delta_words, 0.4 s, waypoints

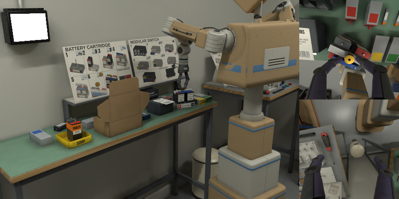R 704 425 2075, 0 100 0, -85 0 -52, 126, tips 0 -74 146, 0 74 147. L 203 469 1851, 0 100 0, 63 0 78, 33, tips 0 25 146, 0 -25 147. Base. Camera 602, -1 28 96, 100 2 0

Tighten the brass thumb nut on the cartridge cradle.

R right 0 L right 0 ccw 48 open 1t500500500i500500500
